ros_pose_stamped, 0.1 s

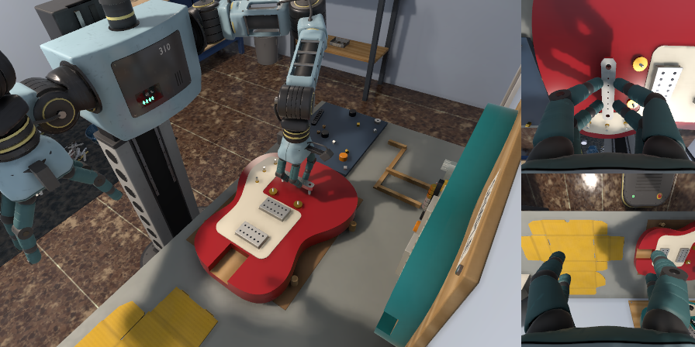R 354 -361 321, 0 0 -100, 0 100 0, 112, tips 19 -66 131, 19 66 131, -19 66 131, -19 -66 131. L 460 79 82, 0 0 -100, -1 -100 0, 12, tips 18 14 130, 19 -14 130, -19 -14 130, -19 14 130. Base. Camera 776 -415 684, -47 53 -71, 80 60 -7
right_pose: {position: {x: 0.3541, y: -0.3613, z: 0.3207}, orientation: {x: 0.000, y: -1.000, z: -0.001, w: 0.001}}
right_gripper: {position: 0.1117}
right_thumb: {thumb_x: 0.0186, thumb_y: -0.0659, thumb_z: 0.1311}
right_index: {index_x: 0.0186, index_y: 0.0658, index_z: 0.1312}
right_middle: {middle_x: -0.0186, middle_y: 0.0657, middle_z: 0.1312}
right_ring: {ring_x: -0.0186, ring_y: -0.0658, ring_z: 0.1312}
left_pose: {position: {x: 0.4603, y: 0.0791, z: 0.0820}, orientation: {x: -1.000, y: 0.003, z: 0.001, w: 0.002}}
left_gripper: {position: 0.0121}
left_thumb: {thumb_x: 0.0183, thumb_y: 0.0142, thumb_z: 0.1303}
left_index: {index_x: 0.0186, index_y: -0.0141, index_z: 0.1303}
left_middle: {middle_x: -0.0186, middle_y: -0.0142, middle_z: 0.1303}
left_ring: {ring_x: -0.0186, ring_y: 0.0141, ring_z: 0.1303}
base: {forward: 0.0000, left: 0.0000, turn_left: 0.000}

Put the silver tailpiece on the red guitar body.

right_pose: {position: {x: 0.3541, y: -0.3614, z: 0.3207}, orientation: {x: 0.000, y: -1.000, z: 0.000, w: 0.001}}
right_thumb: {thumb_x: 0.0186, thumb_y: -0.0658, thumb_z: 0.1312}
right_index: {index_x: 0.0186, index_y: 0.0657, index_z: 0.1312}
right_ring: {ring_x: -0.0186, ring_y: -0.0657, ring_z: 0.1312}
left_pose: {position: {x: 0.4601, y: 0.0789, z: 0.0775}, orientation: {x: -1.000, y: 0.003, z: 0.001, w: 0.001}}
left_gripper: {position: 0.0004}
left_thumb: {thumb_x: 0.0183, thumb_y: 0.0003, thumb_z: 0.1243}
left_index: {index_x: 0.0186, index_y: 0.0085, index_z: 0.1191}
left_middle: {middle_x: -0.0186, middle_y: 0.0083, middle_z: 0.1192}
left_ring: {ring_x: -0.0186, ring_y: -0.0082, ring_z: 0.1198}
base: {forward: 0.0002, left: 0.0000, turn_left: 0.000}
